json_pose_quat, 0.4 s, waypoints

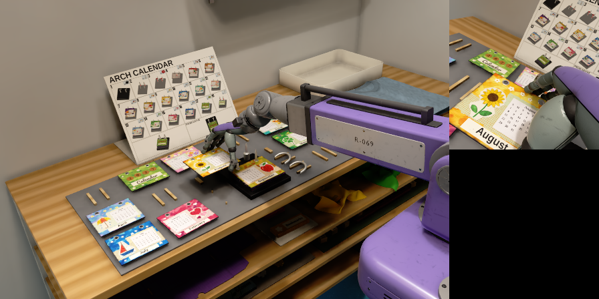R 693 93 104, 4 37 -93, 100 6 7, 93, tips 15 -11 121, 21 101 120, 3 109 121, -13 108 118, -28 99 100. Base. Camera -208 730 785, 69 -51 -51, -62 -78 -6
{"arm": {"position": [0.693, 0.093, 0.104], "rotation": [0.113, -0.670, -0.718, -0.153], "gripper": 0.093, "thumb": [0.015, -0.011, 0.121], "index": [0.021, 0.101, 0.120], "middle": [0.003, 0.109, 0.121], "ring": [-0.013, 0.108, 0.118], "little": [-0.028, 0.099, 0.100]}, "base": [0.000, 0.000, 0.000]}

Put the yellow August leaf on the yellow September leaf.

{"arm": {"position": [0.640, -0.018, 0.102], "rotation": [0.105, -0.663, -0.724, -0.162], "gripper": 0.085, "thumb": [0.014, -0.007, 0.122], "middle": [0.004, 0.103, 0.123], "ring": [-0.012, 0.106, 0.119], "little": [-0.028, 0.099, 0.101]}}
